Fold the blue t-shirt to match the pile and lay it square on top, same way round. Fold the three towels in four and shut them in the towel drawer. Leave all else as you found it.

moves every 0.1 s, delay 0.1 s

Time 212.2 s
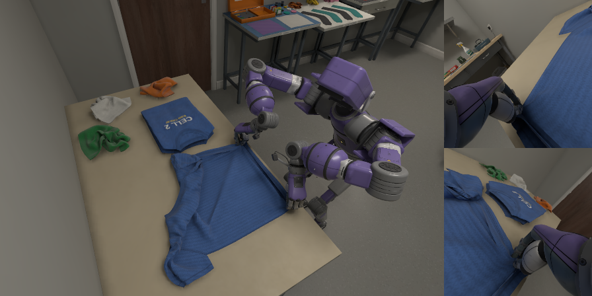C547 R525718463498600501421498561000t513542623i523554625m504557626r487550622e539656520 L568718381500600497499503600000t519446619i520440626m504451623r487450622e621650359

R500501500
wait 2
Li499525489
Rt505526488i497483493m500489495r500501500 Lt500487493i500521492m500502499r500499500
Rt503509497i498494498m500496498r500505500 Lt497504501i499511496m500496501r500495500
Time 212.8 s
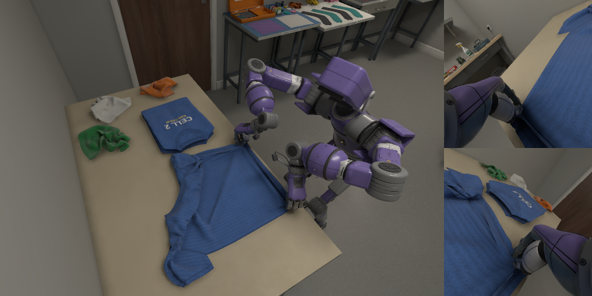C547 R525718463498600501421498561000t513542623i523554625m504557626r487550622e539656520 L568718381500600497500503600000t519446619i520440626m504451623r487450622e621650359

Rt502496501i498502500m500500499r500508500 Lt496517505i497503499m500491503r500493500
Rt502495501i499503500m500501499 Lt496519506i498502500m500490504
Rt502495501i499503500 Lt495519506i499502500m500490504
Rt501496500i499503499m500502499r500503500 Lt497513503i500498500m500493502r500497500
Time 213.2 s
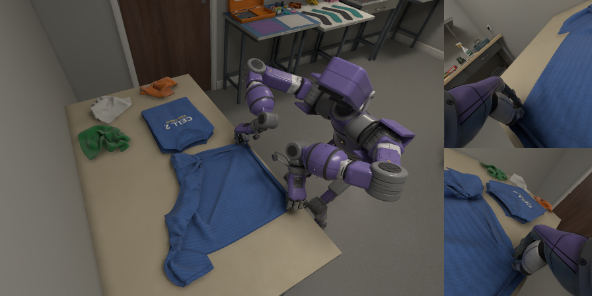C547 R525718463498600501421498561004t514537624i521556626m504557625r487557622e539656520 L568718381500600497500503600000t517458623i521442626m504445624r487443622e621650359

Rt501496500i500503500m500503500r500504500 Lt499504500i500497500m500496500r500496500
Rt500498500 Lt500500499m500499499
hold
Rt500498500i500503500m500503500r500503500 Lt500500499i500498500m500499500r500499500
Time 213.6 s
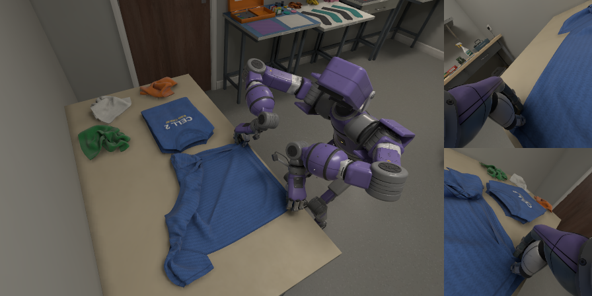C547 R525718463498600501421498561012t515533624i521560626m504560625r487561622e539656520 L568718381500600497500503600013t515468625i521440626m504439625r487439622e621650359

Rt500497500i500503500m500503500 Lt500503500i500497500m500497500r500497500
Rm500503500 L500499500
hold
Rt500498500i500502500m500502500r500502500 Lt500502500i500498499m500498500r500498500
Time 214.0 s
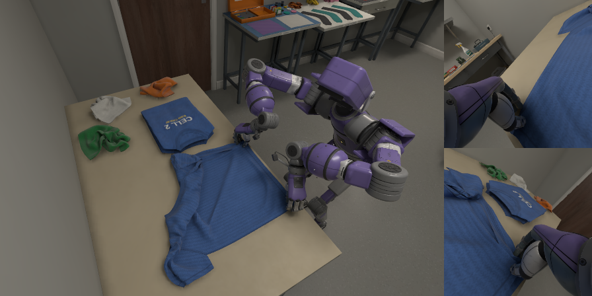C547 R525718463498600501421498561018t515530625i521563626m504563625r487564622e539656520 L568718381500600497500503600018t515470624i521437626m504437625r487436622e621650359

Rt500497500i500504500m500503500r500504500 Lt500503500i500496499m500497500r500497500
R500499500i500503500
hold
Rt500498500i500502500m500502500r500502500 Lt501502500i500498500m500498500r500498500
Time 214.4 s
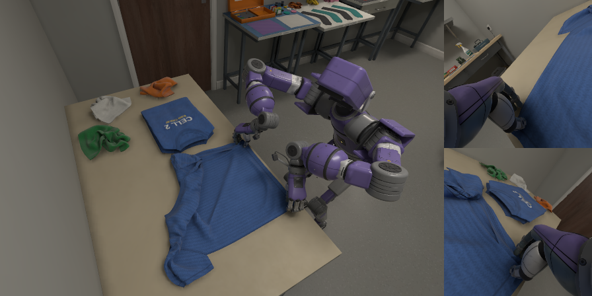C547 R525718463498600501421498561023t515528625i521566626m504566625r487567622e539656520 L568718381500600497500503600023t514472624i521434625m504434625r487434622e621650359

Rt500496500i500503500m500503500r500503500 Lt501504500i500497500m500497500r500496500
Rt500497500m500503500 L500499500m500497500
Lt500502500
Rt500498500i500502500m500502500r500502499 Lt500502500i500498500m500497500r500498500
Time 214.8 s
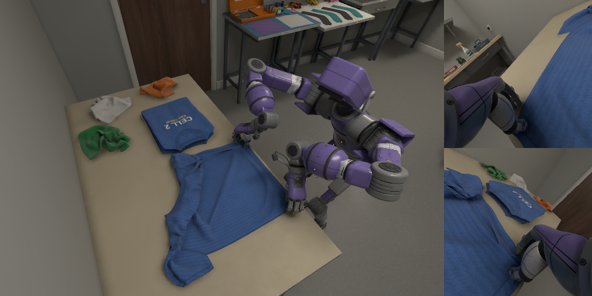C547 R525718463498600501421498561030t515524624i521569626m504569625r487570622e539656520 L568718381500600497500503600030t515476624i521431625m504431625r487430622e621650359

R500499500t500496500i500504500m500503500r500503499 L500499499t500503500i500497500m500497500r500497500
R499497500t500498500i500502500m500502500r500502500 L500497499
R498488499t500495500i500505500m500505500r500505500 L499487498t500505500i500495500m500496500r500496500
R497478499t500498500i500502500m500502500r500502500 L498478498t500503500i500498500m500498500r500498500
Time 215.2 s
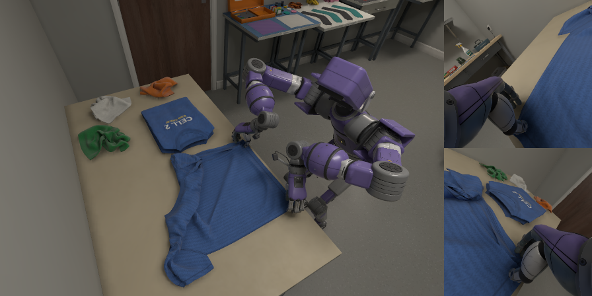C547 R525717463498600501421498561036t515522624i521572626m504572625r487573622e540655520 L568717380500600497500503600036t515479624i521428625m504427625r487427622e621650359

R496473498500497500500t500495500i500505500m500505500r500505500 L496473496500503500500t500505500i500495500m500495500r500496500e509485502
R494475498500493500500t500498500i500501500m500501500r500501500e506486505 L494475495500506500500t500502500i500498500m500498500r500498500
R491477497501488500500t500496500i500503500m500503500r500503500 L492478493500510500500t500503500i500497500m500497500r500497500
R489480495500485501500t500498500 L489481492500514500500m500498500
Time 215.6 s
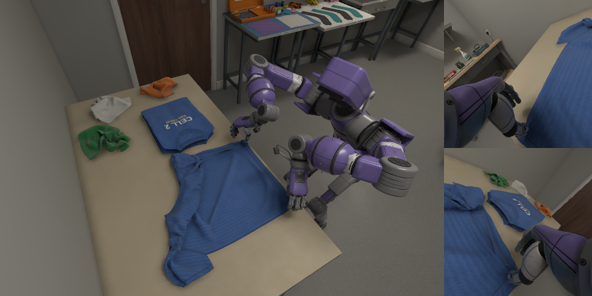C547 R523707462498600501417498556044t515517624i521576626m504576625r487577621e541651522 L566707379500600497506503600045t515483624i521423625m504423625r487423622e624645359

R486484493500483501500t500498500m500502500 L486484490500515500500
R484484492500482501500i500501500r500502500 L483483488500516500500t500501500i500499500m500499500r500499500
R482485491500482500500i500501500m500501500 L480484487500516500500t500501500e506505495
R480486490500483500500t501499500i500501500m500501500 L479486486500516500500t500501500i500499500m500499500r500499500e504511493
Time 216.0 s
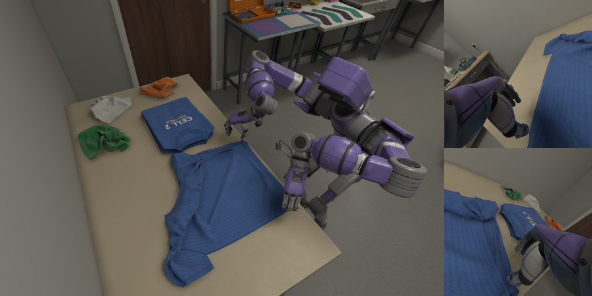C547 R517700460497600501406497534048t514515624i521578626m504579625r487579621e543649525 L560699374500600498527502596048t515485624i521422625m504421625r487421622e628643358

R479487490500483501500e500505506 L477488485500516500500t500501500e501517492
R478488489500483501500t500499500i500501500m500501500e498509505 L476489483500516501500t500501500r500499500e501515493
R477490489500483500500t500499500e497511504 L475491482499515501500
R477492489499483500500t500499500i500501500r501501500e497510503 L474491482499516501500t500501500i499499501m500499500r500499500e498508498
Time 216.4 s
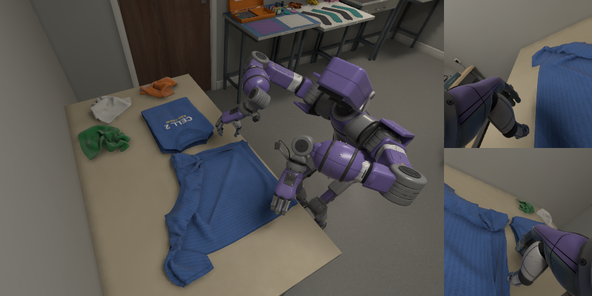C547 R510695456497600501401496513050t515515624i521579626m504579625r487580621e543650528 L551695369500600498546502589050t515486624i522421625m504420625r487420622e629649355

R477494489499482501500t500499500 L474494483500516500500e496510498
R477495489500482501500r500501500 L473495481500516501500i500499500e496510498
R476496489500484501500 L472497479500515501500e493506501
R475497488499485500500 L470497476500514501500
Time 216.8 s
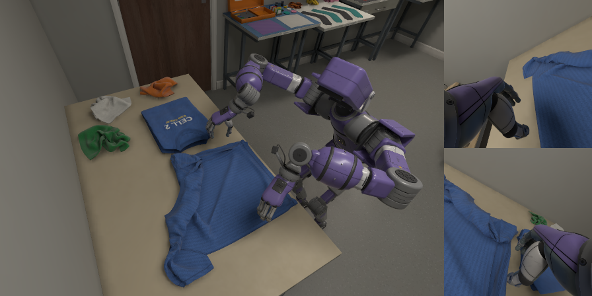C547 R500692451496600500401496488051t515514624i521580626m504580625r488581621e542653528 L541692361499600498564502577051t515486624i521420626m504420625r487420622e628652354

R475499488499487500500 L469498474500513500500
R475498488499487501500 L469498473500513501500
R476499488500488501500 L469499473500512501500
R476499489500489500500 L471500474500511501500
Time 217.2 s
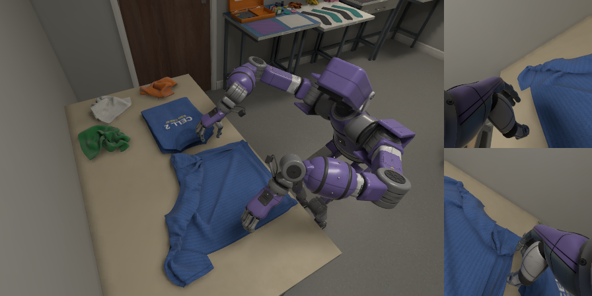C547 R490691446497600499405497469051t515514624i521580626m504580625r487581621e541655525 L528691351498600498578502563052t515486624i521419625m504420625r487420622e622655356

R479499490500490500500 L473500476499510501500
R483500492499492501500 L478500481499508501500
R488499494499495501500 L484499486500506500500
R491500496500497500500 L489500490500504500500
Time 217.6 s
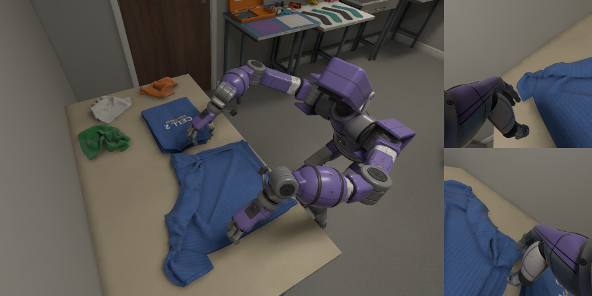C547 R480691442497600498411496455051t515514624i521580626m504580625r487581621e539657520 L517691341498600498587503550052t515486624i521419625m504420625r487420622e613658361

R495500498500498500500 L493500494
hold
hold
hold
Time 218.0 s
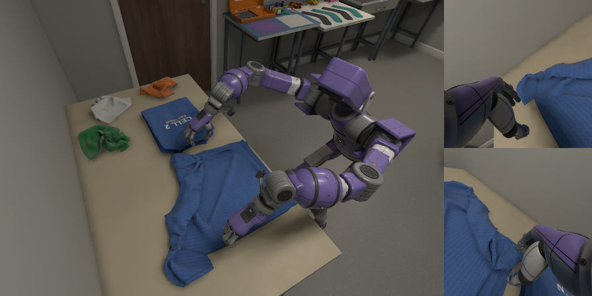C547 R479691441497600499412496453051t515514624i521580626m504580625r487581621e539658518 L514691339498600499588503548052t515486624i521419625m504420625r487420622e609659365

B501500500
B509500500
L500500500 B523500500
B540500500
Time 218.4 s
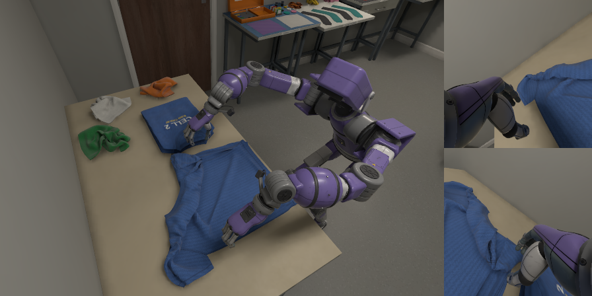C547 R478690441496600498412496453051t515514624i521580626m504580625r487581621e538658518 L513690338497600498588503548052t515486624i521419625m504420625r487420622e608659364

B552500500
B558500500
B556500500
B547500500
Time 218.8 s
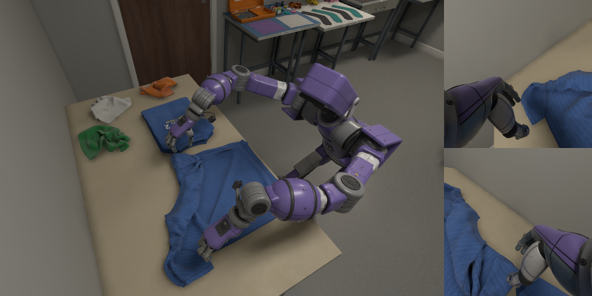C547 R458691430497600499412496453051t515514624i521580626m504580625r487581621e521658509 L494691327498600499588503548052t515486624i521419625m504420625r487420622e591659355

B535500500
B517500500
hold
hold
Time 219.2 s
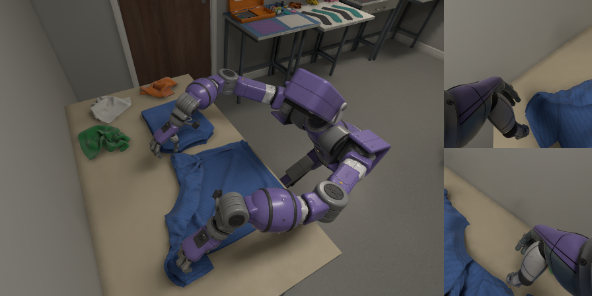C547 R447692424497600499412497453051t515514624i521580626m504580625r487581621e507658501 L482691321498600499588502548052t515486624i521419625m504420625r487420622e578659348

hold
hold
hold
hold
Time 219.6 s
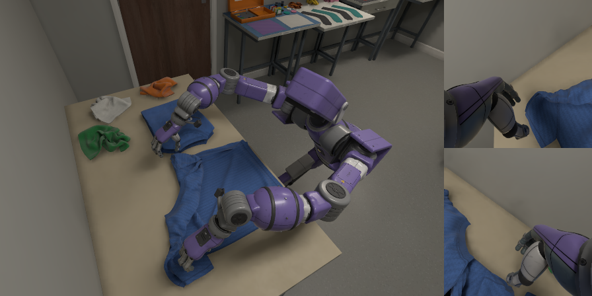C547 R448691425497600498412496453051t515514624i521580626m504580625r487581621e508658502 L483691322498600498588503548052t515486624i521419625m504420625r487420622e578659348

hold
B506500500
B520499501
B534499501
B540499501
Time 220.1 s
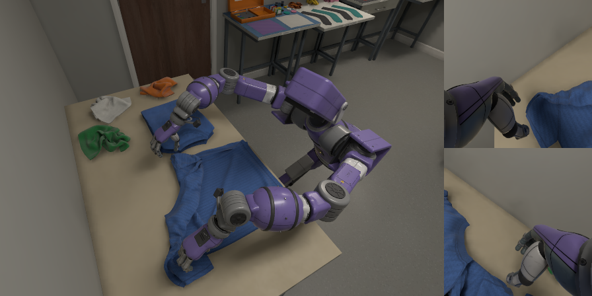C547 R446690424496600498412496453051t515514624i521580626m504580625r487581621e505658500 L482690321497600498588503548052t515486624i521419625m504420625r487420622e576659347

B534499501
B518500501
hold
hold
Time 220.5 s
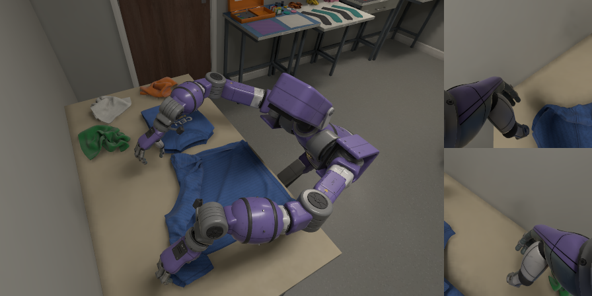C547 R433692416497600499412497452051t515514624i521580626m504580625r487581621e493658494 L469692314498600499588502548052t515486624i521419625m504420625r487420622e564659341

hold
hold
hold
hold
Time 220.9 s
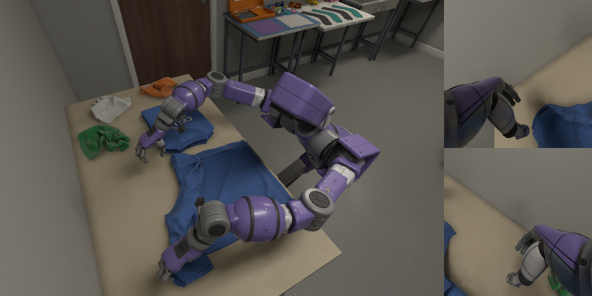C547 R434691417497600498412496452051t515514624i521580626m504580625r487581621e494658494 L470691314498600498588503548052t515486624i521419625m504420625r487420622e565659341

R504500502 L500500502
R508500503 L499500504500501500500
R513500505500499500500 L498500507500502500500
R518500507 L497500510500502500500
